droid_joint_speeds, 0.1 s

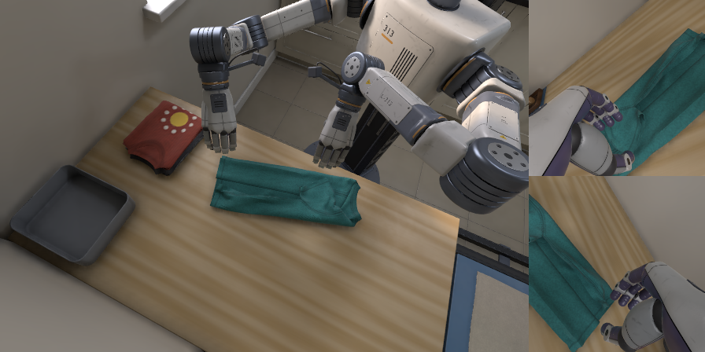R joints 68 22 -43 82 74 -88 -19, 618 -65 960, 0 0 -100, 41 91 0, 32, tips 15 23 124, 21 71 125, 4 70 125, -12 71 121, -27 73 109. L joints 106 25 -98 130 75 -108 136, 418 85 934, 1 0 -100, -82 -57 -1, 43, tips 15 -18 124, 21 -76 125, 4 -77 125, -13 -78 122, -27 -79 110. Torso joints 596. Base. Camera 805 302 1551, -31 -34 -89, -82 56 7

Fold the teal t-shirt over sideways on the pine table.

[0.02, -0.03, 0.01, -0.28, 0.26, -0.13, -0.65, 0.66, 0.000, 0.000, 0.000, 0.000, 0.000, 0.000, 0.000, 0.000, 0.000, 0.000, 0.000, 0.000, 0.000, 0.000, 0.000, 0.06, 0.24, -0.18, -0.28, -0.33, 0.55, -0.88, 0.59, 0.011, -0.089, -0.010, 0.000, 0.055, -0.010, 0.010, 0.038, -0.010, 0.000, 0.018, 0.000, -0.002, 0.019, -0.007, 0.012, 0.000, 0.000, 0.00]
